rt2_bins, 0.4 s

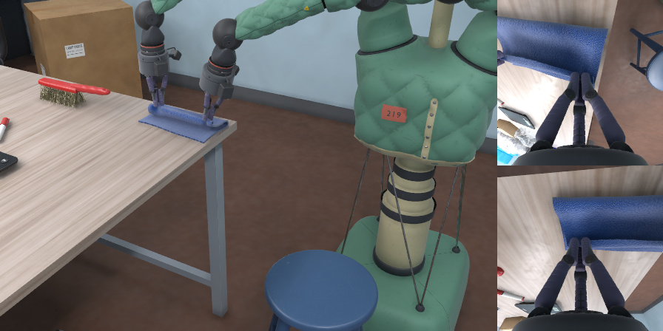R 392 -666 805, -1 0 -100, -48 88 0, 7. L 406 -491 805, -1 -30 -95, -48 84 -26, 5. Camera 1494 238 1417, -75 -42 -51, -48 88 0

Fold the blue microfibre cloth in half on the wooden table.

0 132 128 123 128 127 128 178 132 128 123 126 128 128 182
